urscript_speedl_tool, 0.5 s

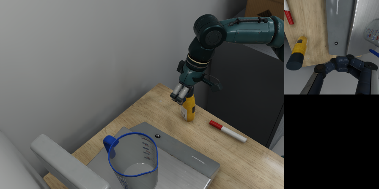R 46 617 528, -32 94 -14, -57 -31 -77, 0, tips 0 23 102, 10 14 99, -10 14 99. Camera 823, -8 74 67, 99 11 0

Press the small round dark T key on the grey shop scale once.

speedl(in_tool([-0.033, 0.033, 0.166, -0.18, -0.09, -0.07]), a=5)
rq_move(255)
set_thumb([0.000, -0.009, 0.007])
set_index([0.000, -0.002, -0.002])
set_middle([0.000, -0.003, -0.001])
